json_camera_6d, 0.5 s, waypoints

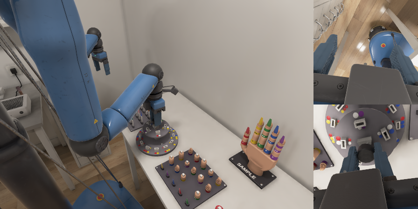R -4 69 793, 5 82 58, -46 -50 74, 29. L -345 -216 1157, 5 81 58, 76 35 -55, 94. Base. Camera 634, -5 -81 -58
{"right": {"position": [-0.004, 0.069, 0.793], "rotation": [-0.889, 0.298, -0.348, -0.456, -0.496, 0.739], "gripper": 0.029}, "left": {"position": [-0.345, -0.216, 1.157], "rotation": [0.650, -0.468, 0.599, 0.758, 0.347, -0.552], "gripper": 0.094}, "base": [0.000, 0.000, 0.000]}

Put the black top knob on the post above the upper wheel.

{"right": {"position": [-0.004, 0.076, 0.798], "rotation": [-0.889, 0.299, -0.348, -0.456, -0.496, 0.739], "gripper": 0.001}, "left": {"position": [-0.345, -0.216, 1.157], "rotation": [0.650, -0.468, 0.599, 0.759, 0.348, -0.551], "gripper": 0.094}, "base": [0.000, 0.000, 0.000]}
